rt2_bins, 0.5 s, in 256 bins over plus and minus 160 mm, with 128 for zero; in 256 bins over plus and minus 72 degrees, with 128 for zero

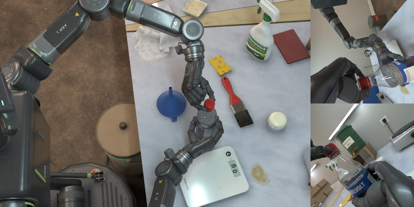R 587 113 112, 27 96 -9, 95 -25 17, 56, tips 16 15 124, 21 88 126, 4 85 125, -12 82 121, -28 83 109. L 590 115 237, 54 -64 -55, 76 65 -1, 13, tips 15 -29 124, 15 -70 125, 6 -44 72, -10 -41 64, -21 -39 58. Camera 427 -381 1231, 0 46 -89, 99 -13 -7

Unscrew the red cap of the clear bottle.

0 128 128 128 128 128 128 145 128 128 128 128 128 128 128 128 128 128 128 128 128 128 128 128 128 128 128 128 128 255 128 126 127 130 132 121 128 128 124 128 128 124 128 127 125
